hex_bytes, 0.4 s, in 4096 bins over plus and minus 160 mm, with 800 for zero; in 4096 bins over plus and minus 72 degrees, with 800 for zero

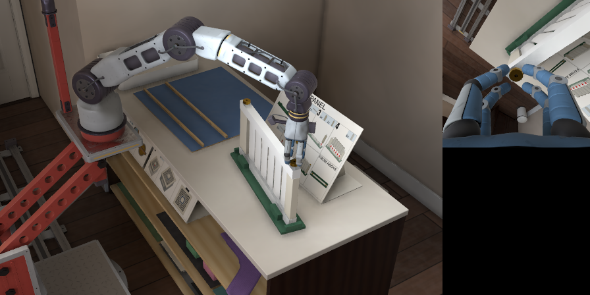R 222 1121 1502, 0 100 0, 27 0 96, 20, tips 19 -18 147, 18 18 146, -18 18 146, -18 -18 146. Base. Camera 1404, 0 58 81, 100 0 0

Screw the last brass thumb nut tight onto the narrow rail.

7FC8028898098052A8D5E800800800800800800800800800800800800800800800
